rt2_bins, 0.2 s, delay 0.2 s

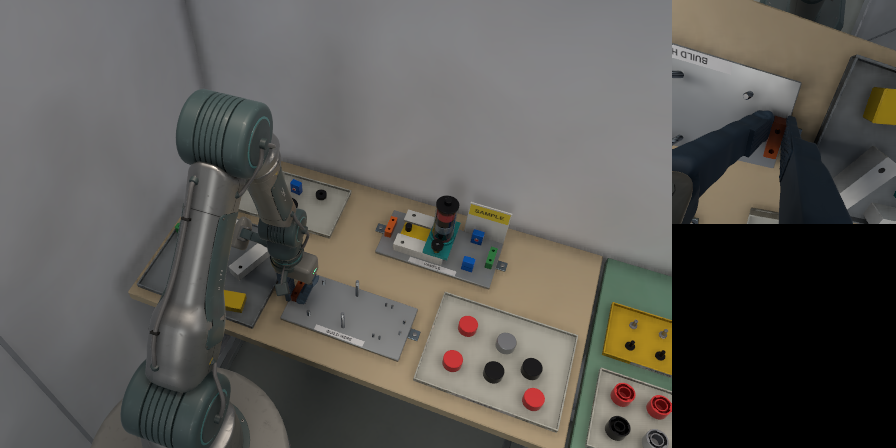R 418 92 24, 0 -1 -100, -18 98 -1, 15. Base. Camera -148 -421 1261, 50 35 -79, 55 -84 -2

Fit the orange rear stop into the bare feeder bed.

0 128 128 128 128 128 128 171 128 128 128
